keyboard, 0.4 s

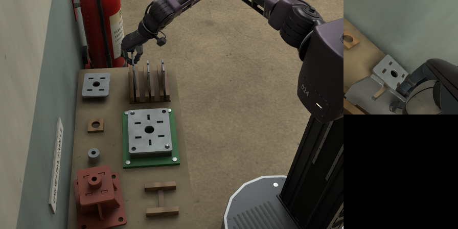R -116 958 1051, 0 100 0, -100 0 -9, 0, tips 12 33 104, 17 46 105, 3 47 105, -8 34 55, -18 33 50. Base. Camera 1088, 1 76 65, 100 -1 0

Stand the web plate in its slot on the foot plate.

> d24 r9 s81 j2 x1
